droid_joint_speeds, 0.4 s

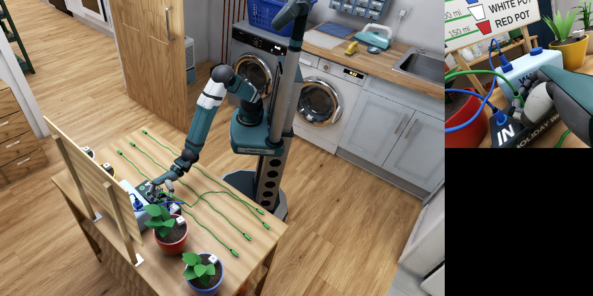R joints -54 39 112 -40 70, 421 559 68, -6 88 -48, 99 9 4, 3, tips 18 33 106, 18 58 108, 6 45 63. Torso joints 517. Base. Camera 170 1245 1038, 1 -73 -69, -100 -6 4

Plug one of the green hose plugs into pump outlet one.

[0.00, 0.00, 0.00, 0.00, 0.00, 1.00, 0.001, 0.013, -0.006, 0.002, -0.009, -0.004, 0.000, 0.000, 0.000, 0.000, 0.000, 0.000, 0.000]
